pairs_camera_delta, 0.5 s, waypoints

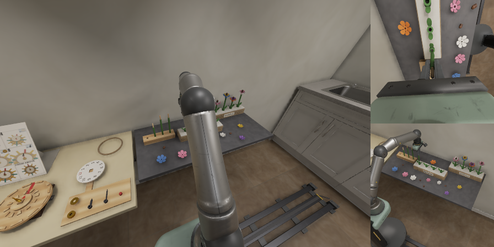R 5 -62 799, 0 78 63, 35 59 -73, 11. Base. Camera 665, 0 -78 -63

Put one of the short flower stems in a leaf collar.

position x=+0 y=+11 z=+10 rotation rx=+0.2 ry=+0.0 rz=+0.0 grip=-10 | base forward=+0 left=+0 turn_left=+0.0
